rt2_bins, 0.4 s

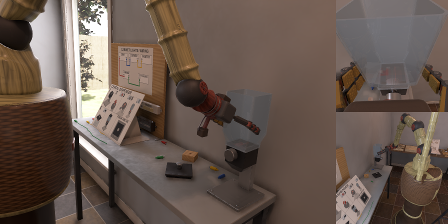R 747 -196 269, 81 33 -49, 38 -93 -1, 110. Camera 282 -881 511, 28 93 -25, 96 -28 5

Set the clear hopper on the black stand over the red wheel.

0 128 129 121 128 128 128 50
